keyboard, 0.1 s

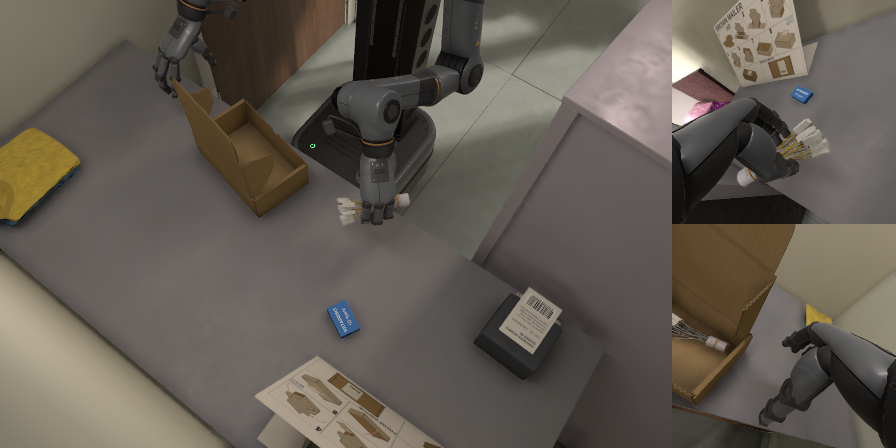R -313 1004 873, 7 100 -6, -71 0 -70, 96, tips 17 -13 122, 29 104 124, 6 107 125, -18 107 121. L 76 1018 549, -4 100 5, -14 -6 99, 33, tips 17 -19 124, 26 -70 125, 6 -66 125, -14 -61 121. Base. Camera 1146, 1 89 45, 100 -1 0

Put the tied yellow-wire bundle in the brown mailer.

L> a11 r5 w15 e4 j1 x15
